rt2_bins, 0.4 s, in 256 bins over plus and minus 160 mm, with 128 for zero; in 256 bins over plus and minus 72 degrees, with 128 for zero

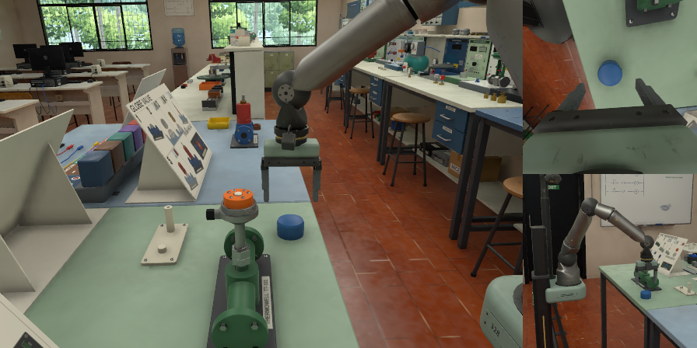R 431 -316 94, 0 0 -100, 100 -6 0, 94. Camera 499 429 428, -1 -93 -36, -100 2 -2

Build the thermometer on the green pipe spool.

0 128 128 100 128 128 128 81
